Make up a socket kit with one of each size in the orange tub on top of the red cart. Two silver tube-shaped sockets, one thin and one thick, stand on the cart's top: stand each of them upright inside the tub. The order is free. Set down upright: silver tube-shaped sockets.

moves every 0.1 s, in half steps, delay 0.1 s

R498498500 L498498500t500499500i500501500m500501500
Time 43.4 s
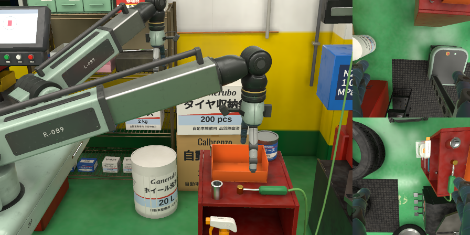C525 R541626476500600500508500600126t500425646i512574647m488574647e516569471 L477607610500600500492500400126t500575645i512426647m488426647e459556594

L508510494500506500500t500488500i500512500m500512500
L525530484500514500500i500512500m500512500
L546552473500524500500t500489500i500511500m500511500
L563570464500532500500t500493499i500511499m500511499
L572580459500538498500t500494500i500511500m500511500
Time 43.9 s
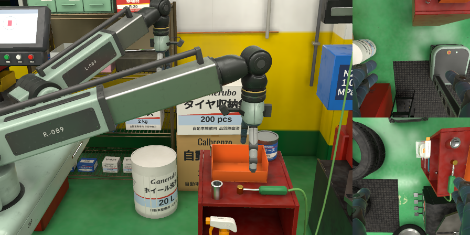C525 R541625476500600500508500600126t500425646i512574647m488574647e517569471 L482613607499600500483500401106t500562646i512439647m488439647e463560593

L577584458500540498500t500494500i500511500m500511500
L577586456500540498500t500494500i500512500m500512500
L579586456500540498500t500493500i500512500m500512500
L577586456500540498500t500492500i500512500m500512500
L577586456500540500500t500491500i500512500m500512500
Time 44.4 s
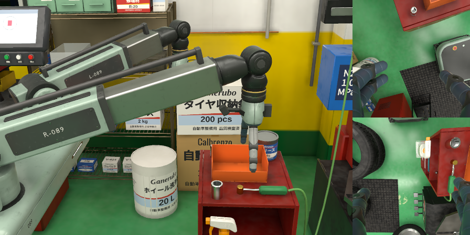C525 R541625476500600500508500600126t500425646i512574647m488574647e516569471 L499632599500600500455500411079t500553646i512457647m488457647e477574586

L577586458500540500500t500491500i500512500m500512500
L579586458500540498500t500491500i500506500m500506500
L577584458499540498500t500491500i500505500m500505500
L577584456499540498500t500489500i500504500m500504500
L570578460500536498500t500492500i500501500m500501500
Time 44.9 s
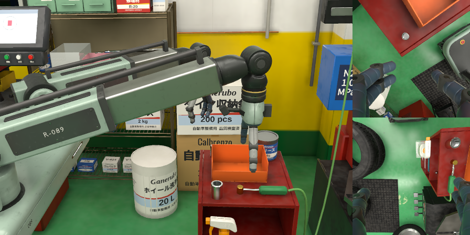C525 R541625476500600500508500600126t500425646i512574647m488574647e516569471 L517651590499600500431500428054t500539646i512469647m488469647e492590579

L560568466500530498500t500494499i500507499m500507499
L541546475500522498500t500495500i500501500m500501500
L522524487t500492499i500506499m500506499
L508508494t500485497i500510498m500510498
Lt500499500i500498500m500498500
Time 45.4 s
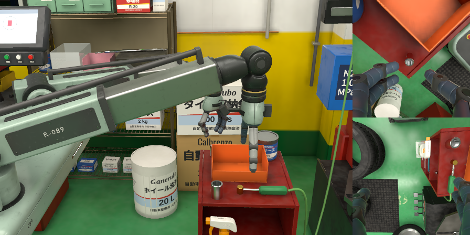C525 R541625476500600500508500600126t500425646i512574647m488574647e516569471 L527662584500600500419500442037t500528645i512474646m488474646e503600574

Lt500504501
L498498500
hold
hold
L496496499
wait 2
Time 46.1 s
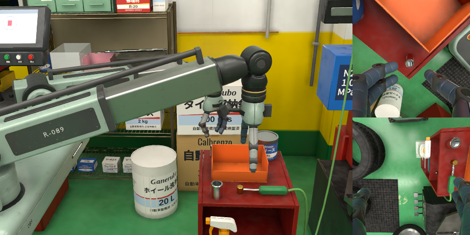C525 R541625476500600500508500600126t500425646i512574647m488574647e516569471 L527662584500600500419500442041t500529646i512472646m488472646e503601574

hold
L499526504
L499556506
L499574506
L499574504
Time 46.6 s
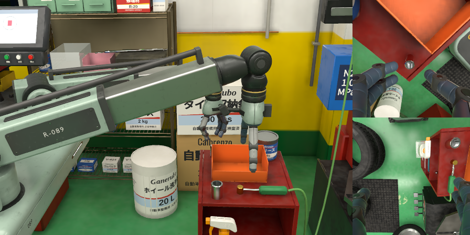C525 R541625476500600500508500600126t500425646i512574647m488574647e516569471 L527668585500600500419500442041t500529646i512471646m488471646e503604575

L500558502
L498542501
L498522500
L498510500
hold
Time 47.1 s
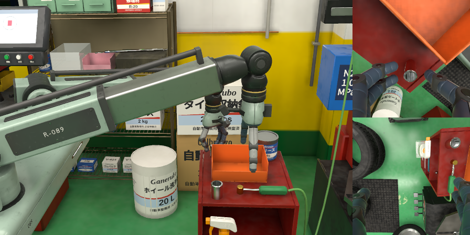C525 R541625476500600500508500600126t500425646i512574647m488574647e516569471 L527678585500600500419500442041t500529646i512471646m488471646e503614575

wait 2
Lt500495500i500504500m500504500
hold
Lt500495500i500504500m500504500
Lt500495500i500504500m500504500
Lt500495500i500504500m500504500
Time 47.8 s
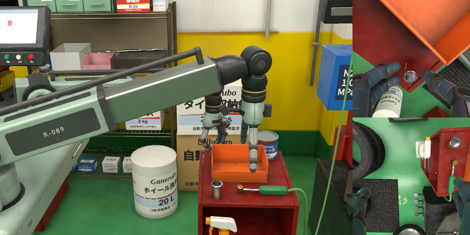C525 R541625476500600500508500600126t500425646i512574647m488574647e516569471 L527678585500600500419500442032t500524646i512475646m488475646e503614575

Lt500495500i500504500m500504500
Lt500495500i500504500m500504500
Lt500495500i500504500m500504500
Lt500495500i500504500m500504500
Lt500495500i500504500m500504500
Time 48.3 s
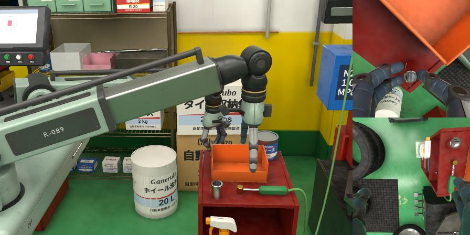C525 R541625476500600500508500600126t500425646i512574647m488574647e516569471 L527678585500600500419500442019t500517646i512481646m488481646e503614575

Lt500495500i500504500m500504500
Lt500495500i500504500m500504500
Lt500500499i500504500m500499500
Lt500496498i500502499m500502499
Lt500492496i500505498m500505498
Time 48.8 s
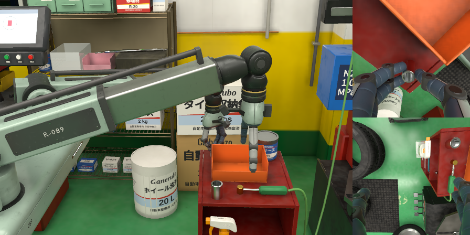C525 R541625476500600500508500600126t500425646i512574647m488574647e516569471 L527678585500600500419500442013t500514646i512485647m488483647e503614575

Lt500489496i500505498m500507498
L498486500500502500500t500492497m500505498
L498464500500504500500m500506498
L499432496500508500500
L503402488500514500500
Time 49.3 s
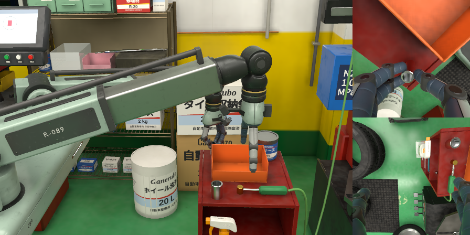C525 R541625476500600500508500600126t500425646i512574647m488574647e516569471 L527675585500600500418500443010t500512645i512485646m488484646e503612575

L511386472500520500500i500506498
L521388450500526500500t500492497m500507498
L534410424500530500500t500491496i500507497
L545440402500534500500i500508497m500508497
L553472388500534500500t500490496
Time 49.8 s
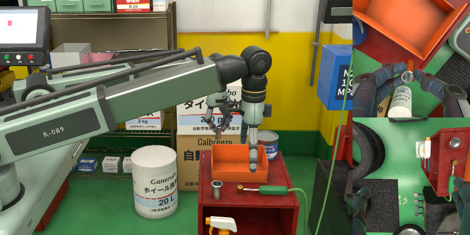C525 R541625476500600500508500600126t500425646i512574647m488574647e516569471 L532654576500600500409501458010t500512645i512485646m488484646e506595569

L555500382500534502500
L551516389500530500500
L543524404500524500500
L530520429498518500500
L517512459
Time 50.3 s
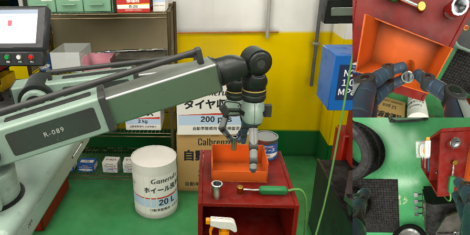C525 R541625476500600500508500600126t500425646i512574647m488574647e516569471 L543655553500600501402500479010t500511645i512485646m488485646e516594550

hold
hold
hold
hold
L498524501
L500552502
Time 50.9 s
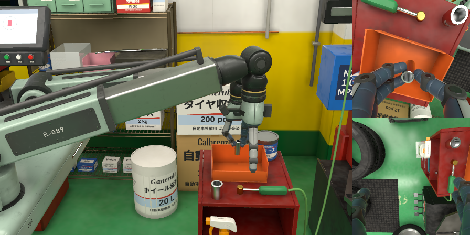C525 R541625476500600500508500600126t500425646i512574647m488574647e516569471 L545656549500600500402500482010t500511645i512485646m488485646e519595546

L500576502
L498582501
L498576500
L498564500
L498548500
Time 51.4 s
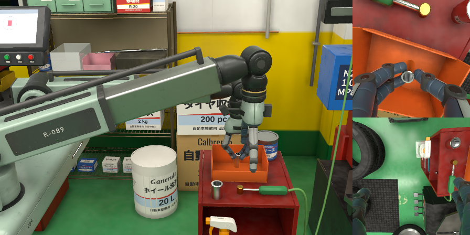C525 R541625476500600500508500600126t500425646i512574647m488574647e516569471 L545671550500600500402500482010t500511645i512485646m488485646e519608546

L498534500
L498518500
hold
hold
hold
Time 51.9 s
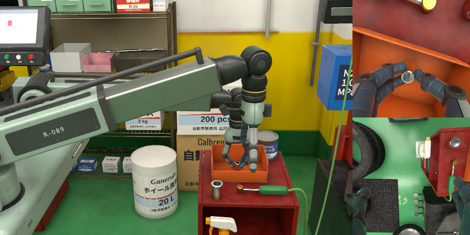C525 R541625476500600500508500600126t500425646i512574647m488574647e516569471 L545678550500600500402500482010t500511645i512485646m488485646e519614546

Lt500495498i500504499m500504499
Lt500499500i500500501m500500501
Lt500502500i500498500m500498500
Lt500504500i500496500m500496500
Lt500513499i500489499m500489499
L498498500t500516500i500487500m500487500
Lt500511500i500493500m500494500
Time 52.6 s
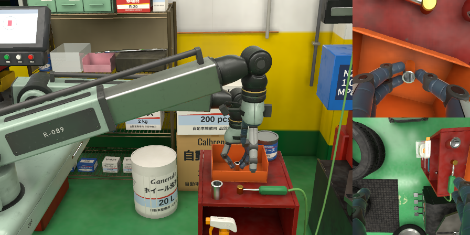C525 R541626476500600500508500600126t500425646i512574647m488574647e516569471 L545678550500600500402500482020t500517645i512481646m488480646e519614546

Lt500504500i500498500
hold
hold
L497472497500504500500t500511500i500490500m500489500
L492444492500510500500
L479424470500520498500
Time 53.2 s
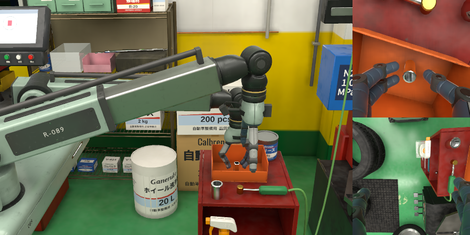C525 R541625476500600500508500600126t500425646i512574647m488574647e516569471 L545677550500600500402500482040t500529645i512472646m488472646e519613546

L460420445500526500500
L444438422500530500500
L435458407500530500500
L430480400500528500500
L429492397500526500500
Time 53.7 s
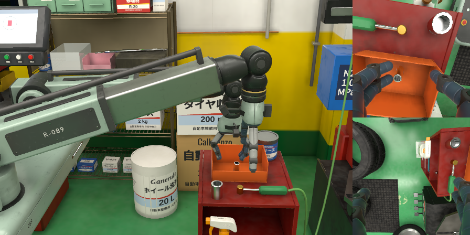C525 R541625476500600500508500600126t500425646i512574647m488574647e516569471 L537663538500600500400500500058t500538645i512464646m488463646e510601536

L437500408500522500500
L447504425500518502500
L466504454
L483502477
hold
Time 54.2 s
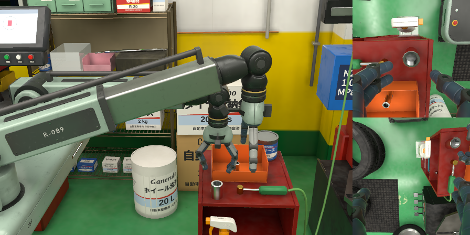C525 R541625476500600500508500600126t500425646i512574647m488574647e516569471 L524663520500600500401500516058t500538645i512464646m488463646e498601521

hold
L498498500
hold
L498514501
L501540502
L501562502
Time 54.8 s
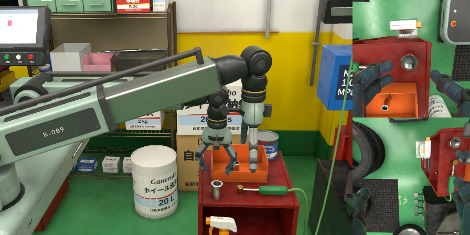C525 R541625476500600500508500600126t500425646i512574647m488574647e516569471 L524663519500600500401500516058t500538645i512464646m488463646e498601521

L502570500
L500564500
L500548500500500498500
L500530500
L498514500
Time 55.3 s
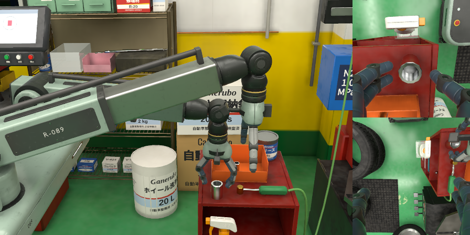C525 R541625476500600500508500600126t500425646i512574647m488574647e516569471 L524676519500600500401500516058t500538645i512464646m488463646e499612521

hold
hold
hold
Lt500495500i500505500m500505500
hold
Lt500495500
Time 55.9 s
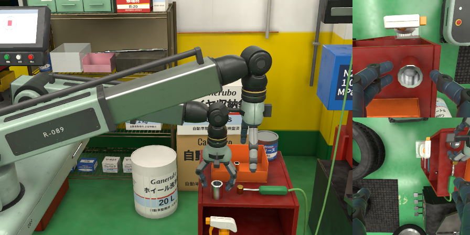C525 R541625476500600500508500600126t500425646i512574647m488574647e516569471 L524678519500600500401500516057t500537645i512464646m488464646e499614521

Lt500495500i500505500m500505500
Lt500495500i500505500
Lt500495500m500504500
Lt500495500i500505500m500504500
Lt500495500i500504500m500504500
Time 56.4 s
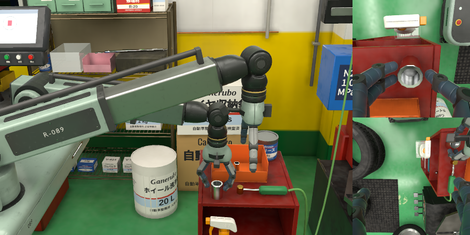C525 R541625476500600500508500600126t500425646i512574647m488574647e516569471 L524678519500600500401500516042t500530645i512472646m488471646e499614521

Lt500495500i500504500m500504500
Lt500495500i500504500m500504500
Lt500501500i500499500m500504500
Lt500497499i500502500m500501500
Lt500490497i500507498m500506498
Lt500484495i500512497m500510497
L500488502t500488496i500509498m500508498
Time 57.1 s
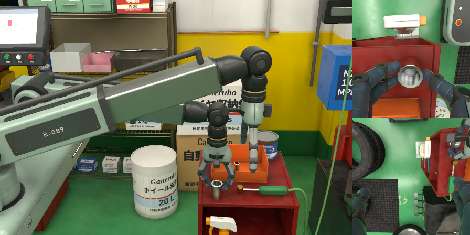C525 R541625476500600500508500600126t500425646i512574647m488574647e516569471 L524678519500600500401500516031t500524645i512476646m488475646e499614521

L501466504t500488496i500510497m500509498
L510442519
L525426541t500488496
L541426568t500487496i500511497m500510497
L552436589t500485495i500512497m500511497
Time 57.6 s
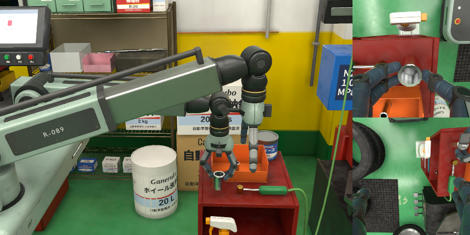C525 R541625476500600500508500600126t500425646i512574647m488574647e516569471 L527669523500600500401500516030t500523645i512476646m488476646e500607523

L558450604t500483494i500513496m500513496
L563462609
L565470611t500484494
L565472611
L558474604
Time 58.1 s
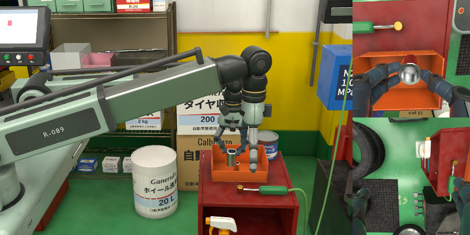C525 R541625476500600500508500600126t500425646i512574647m488574647e516569471 L540660546500600500401500516029t500522645i512477646m488476646e513599541

L552476589
L537482565
L520490536
hold
hold
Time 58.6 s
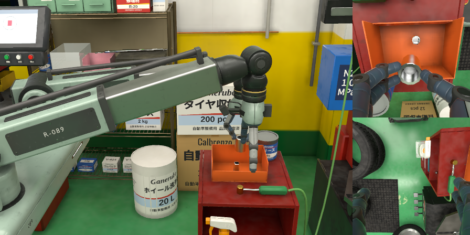C525 R541625476500600500508500600126t500425646i512574647m488574647e516569471 L549656561500600500401500516029t500522645i512477646m488476646e524595556

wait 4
L499498498
hold
hold
L498522500
L498548500
L498568500
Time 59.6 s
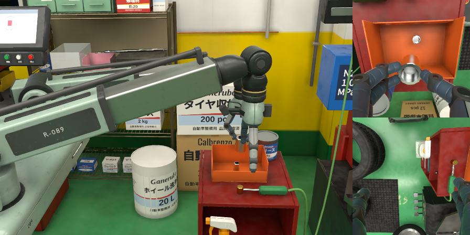C525 R541625476500600500508500600126t500425646i512574647m488574647e516569471 L549657561500600500401500516029t500522645i512477646m488476646e524596556

L498574500
L498568500
L498556500
L498542500
L498528500
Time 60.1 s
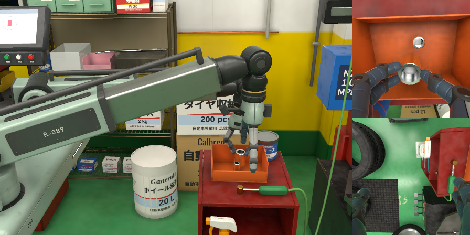C525 R541625476500600500508500600126t500425646i512574647m488574647e516569471 L550672561500600500401500516029t500522645i512477646m488476646e524609556

L496516499
hold
L498500500
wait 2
L498500500t500492498i500506499m500507499
Lt500499500i500500501m500500501
Lt500502500i500498500m500498500
Lt500504500i500496500m500496500
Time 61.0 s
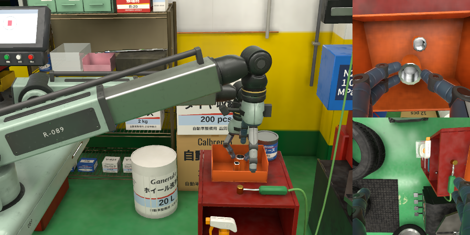C525 R541625476500600500508500600126t500425646i512574647m488574647e516569471 L549676561500600500401500516031t500523645i512476646m488475647e524612556

Lt500511500i500490500m500490500
Lt500512500i500489500m500490500
Lt500508500i500493500m500494500
Lt500503500i500498500m500499500
L498484500
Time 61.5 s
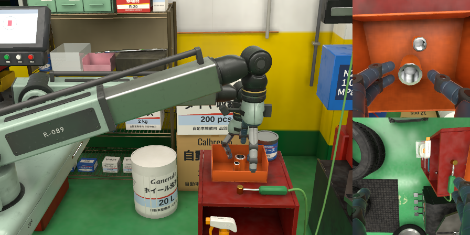C525 R541625476500600500508500600126t500425646i512574647m488574647e516569471 L549676561500600500401500516053t500535645i512466646m488465647e524612556

L498460500
L492432498
L484406496
L472394495
L463388493
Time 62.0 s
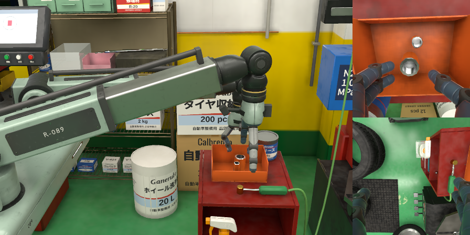C525 R541625476500600500508500600126t500425646i512574647m488574647e516569471 L549666561500600500401500516053t500535645i512466647m488466647e523604556

L453390490
L447392489
L447402489
L451418490
L463442493
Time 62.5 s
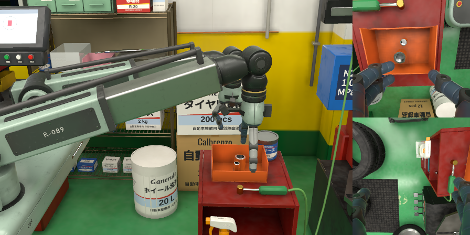C525 R541625476500600500508500600126t500425646i512574647m488574647e516569471 L539643559501600500401501516053t500535645i512466647m488466647e514585554

L476468496
hold
hold
L498498500
hold
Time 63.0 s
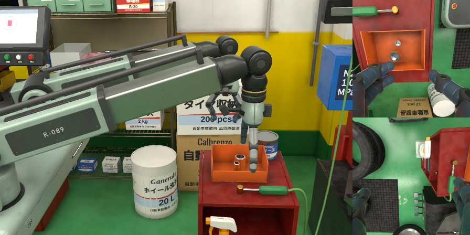C525 R541625476500600500508500600126t500425646i512574647m488574647e516569471 L535636558500600500401500516053t500535645i512466647m488466647e509579553

hold
hold
hold
hold
hold
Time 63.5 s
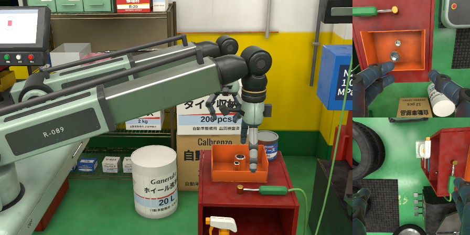C525 R541625476500600500508500600126t500425646i512574647m488574647e516569471 L535636558500600500401500516053t500535645i512466647m488466647e509579553

hold
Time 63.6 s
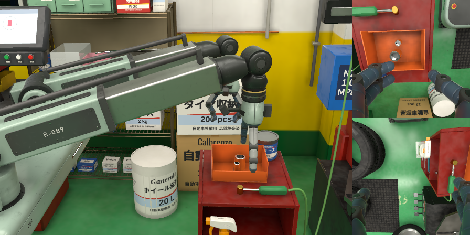C525 R541625476500600500508500600126t500425646i512574647m488574647e516569471 L535636558500600500401500516053t500535645i512466647m488466647e509579553

hold
hold
hold
hold
hold
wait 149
done
